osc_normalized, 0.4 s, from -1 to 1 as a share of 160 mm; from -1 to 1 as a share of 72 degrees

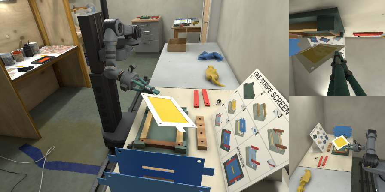R 452 -493 121, 92 -30 -27, 4 73 -68, 5. Base. Camera 589 -1245 572, -22 83 -52, 97 22 -7

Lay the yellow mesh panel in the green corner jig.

[0.236, 0.010, -0.101, 0.092, -0.187, -0.260, 1.00, 0.000, 0.000, 0.000]
